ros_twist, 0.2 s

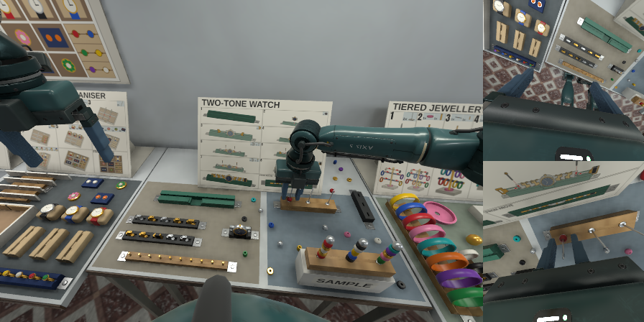R 461 -198 53, 0 0 -100, -20 -98 0, 29. L 403 259 289, 1 0 -100, 0 -100 0, 110. Base. Camera 114 -10 494, 76 -9 -64, -11 -99 0

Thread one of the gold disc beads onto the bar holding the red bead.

right_twist: {linear: {x: 0.000, y: -0.008, z: 0.176}, angular: {x: 0.00, y: 0.00, z: 0.00}}
right_gripper: {position: 0.029}
left_twist: {linear: {x: 0.000, y: 0.000, z: 0.000}, angular: {x: 0.00, y: 0.00, z: 0.00}}
left_gripper: {position: 0.110}
cmd_vel: {linear: {x: 0.000, y: 0.000}, angular: {z: 0.00}}
